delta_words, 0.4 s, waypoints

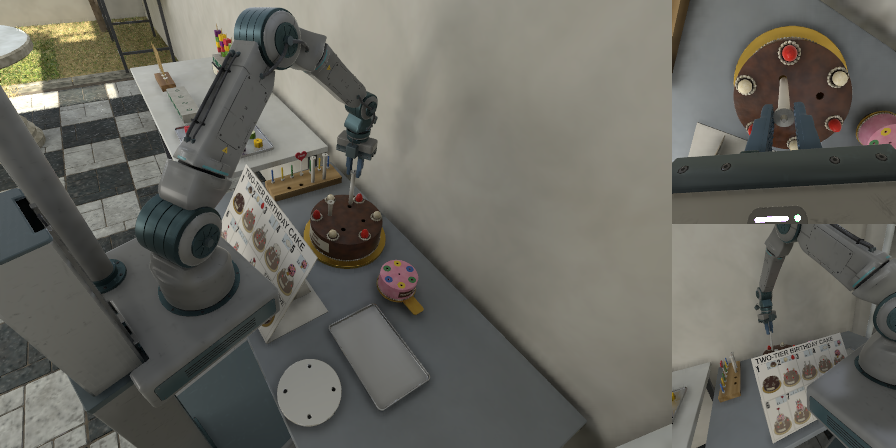R 93 646 893, 1 100 0, 90 0 -44, 21. Base. Camera 882, 4 70 71, 100 -6 0

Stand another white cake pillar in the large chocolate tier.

R left 3 down 38 away 1 close 4 B500500500
